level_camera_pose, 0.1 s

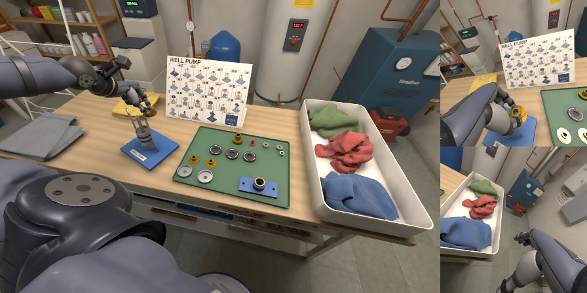R 537 312 107, 0 100 0, 59 0 81, 96, tips 15 -12 123, 21 106 124, 4 106 125, -13 107 122, -28 104 102. L -251 352 506, 38 93 4, 10 0 -99, 7, tips 15 -31 124, 16 -60 126, 6 -45 63, -10 -43 56, -22 -42 51. Base. Head 36 47. Camera 585, 0 73 68, 100 0 0
R634578277500600500559500581096t500500500i500500500m500500500r500500500l500500500 L437588377538593504510500401007t500500500i500500500m500500500r500500500l500500500 B500500500 E500500

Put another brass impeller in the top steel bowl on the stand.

L430588379536593509526500403000t501488497i502513496l501501501
